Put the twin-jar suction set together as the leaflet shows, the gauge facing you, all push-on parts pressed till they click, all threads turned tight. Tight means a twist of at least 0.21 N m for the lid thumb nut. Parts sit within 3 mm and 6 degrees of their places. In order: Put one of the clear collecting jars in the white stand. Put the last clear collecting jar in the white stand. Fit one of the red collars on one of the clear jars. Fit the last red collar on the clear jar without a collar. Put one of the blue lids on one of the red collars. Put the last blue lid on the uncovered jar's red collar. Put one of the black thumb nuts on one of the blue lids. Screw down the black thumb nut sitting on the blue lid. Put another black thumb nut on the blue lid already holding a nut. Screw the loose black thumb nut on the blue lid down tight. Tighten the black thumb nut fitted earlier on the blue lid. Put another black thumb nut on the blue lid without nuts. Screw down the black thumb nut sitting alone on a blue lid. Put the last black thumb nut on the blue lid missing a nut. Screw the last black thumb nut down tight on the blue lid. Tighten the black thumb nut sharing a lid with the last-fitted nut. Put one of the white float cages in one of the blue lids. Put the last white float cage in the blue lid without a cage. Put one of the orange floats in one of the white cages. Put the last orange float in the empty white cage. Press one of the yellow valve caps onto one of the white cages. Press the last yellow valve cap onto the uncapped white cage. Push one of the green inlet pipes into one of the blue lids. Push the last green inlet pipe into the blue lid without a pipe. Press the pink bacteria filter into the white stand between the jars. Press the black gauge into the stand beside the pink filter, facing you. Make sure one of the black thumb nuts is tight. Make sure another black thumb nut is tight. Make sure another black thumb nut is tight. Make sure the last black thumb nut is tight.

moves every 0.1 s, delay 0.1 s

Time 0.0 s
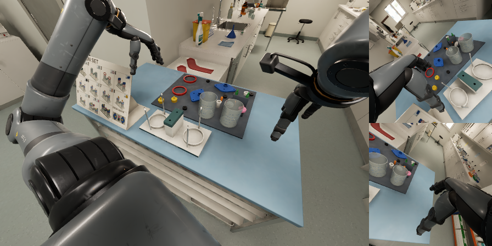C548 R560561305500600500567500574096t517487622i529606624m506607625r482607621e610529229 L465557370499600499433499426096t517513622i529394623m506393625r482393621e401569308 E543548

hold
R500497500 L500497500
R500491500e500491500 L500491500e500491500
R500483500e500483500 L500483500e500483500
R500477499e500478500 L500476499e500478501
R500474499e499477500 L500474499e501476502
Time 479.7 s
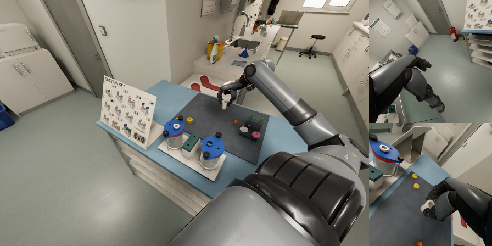C546 R550604391500600500418500558020t517528623i525564624m506564624r486543556e602580298 L355558218501600499562499421096t517513622i529394623m506393625r482393621e407570145 E462545

R451492488500487500500
R450493488500487501500
R450494488500487501500
R449495488500487501500e489489521
R450495488500488501500
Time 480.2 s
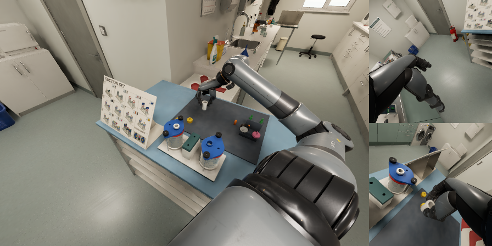C546 R523601384500600500407500536020t517528623i525564624m506564624r486543556e597577308 L355558218500600499562499421096t517513622i529394623m506393625r482393621e407570144 E462545

R451497488500488500500
R452499488500488500500
R458502491500490501500
R469505493500492501500
R482505496500495501500
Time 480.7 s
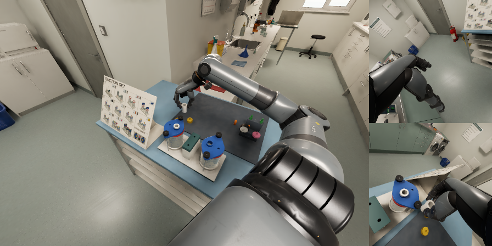C546 R498600378501600500401501516020t517528623i525564624m506564624r486543556e589572320 L355558218501600499562499421096t517513622i529394623m506393625r482393621e407570144 E462545

R493503498
R499501500500499501500
hold
hold
B497500500
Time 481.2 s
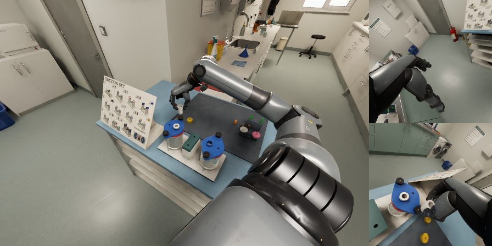C546 R495602377500600500401500512020t517528623i525564624m506564624r486543556e585574322 L355558218501600499562499421096t517513622i529394623m506393625r482393621e407570144 E462545

B487500500
B473500499
B460500496
B450501493
B443501493
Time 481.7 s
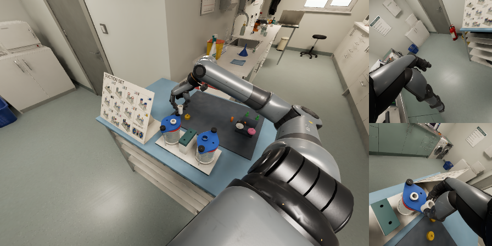C546 R495602377500600499401500512020t517528623i525564624m506564624r486543556e585574323 L356559218501600499562499421096t517513622i529394623m506393625r482393621e406570146 E462545

R501499499 B439501495
B441501497
B445501497
B453501498
B463501499
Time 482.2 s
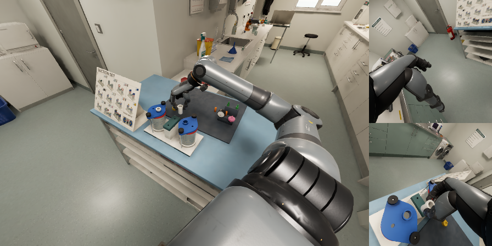C546 R495601377500600500401500512020t517528623i525564624m506564624r486543556e584574325 L355558218500600500562499421096t517513622i529394623m506393625r482393621e405570147 E462545

B476501500
B490501501
hold
hold
hold
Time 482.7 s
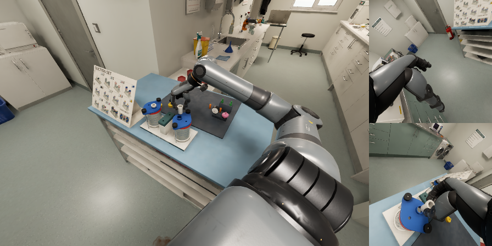C546 R495601377500600500401500512020t517528623i525564624m506564624r486543556e586574322 L355558218500600499562499421096t517513622i529394623m506393625r482393621e407570144 E462545

hold
hold
hold
hold
hold
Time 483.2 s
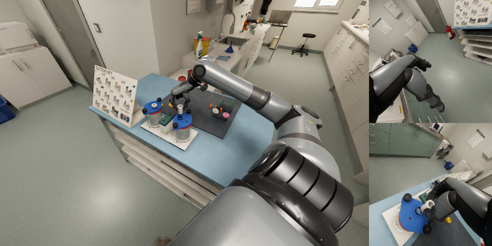C546 R495601377500600500401500512020t517528623i525564624m506564624r486543556e585574322 L355558218500600499562499421096t517513622i529394623m506393625r482393621e407570145 E462545

hold
B500500500
R500502499
R500504500
R500506501
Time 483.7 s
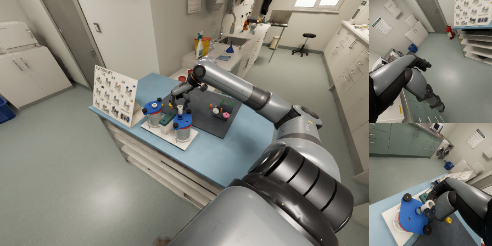C546 R494602377500600500401500512020t517528623i525564624m506564624r486543556e585574322 L355558218501600499562499421096t517513622i529394623m506393625r482393621e407570145 E462545

R500506501
R500506500
R500506499
R500506499
R500505500
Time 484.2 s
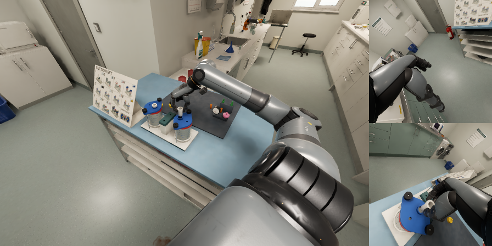C546 R495605377500600500401500513020t517528623i525564624m506564624r486543556e586575321 L355558218501600499562499421096t517513622i529394623m506393625r482393621e407570144 E462545

R500505500
R500506500t501512497m500491496
R500506500
R500505500
R500505500t500510498i500497499m500493497
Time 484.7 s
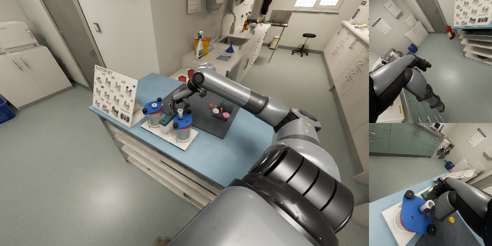C546 R495608377500600500401500512020t517527623i525563624m506564624r486543556e586576321 L355558218501600499562499421096t517513622i529394623m506393625r482393621e407570144 E462545

R500505500t500508498
R500506500
R500507500i500498500m500494498
R500506500
R501506500
